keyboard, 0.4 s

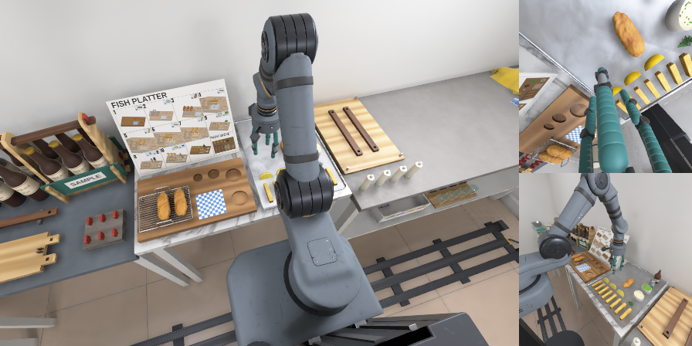R 23 710 575, 0 100 -1, 96 0 29, 64. Base. Camera 803, 0 84 55, 100 0 0

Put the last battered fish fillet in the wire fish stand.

> d83 f14 w53
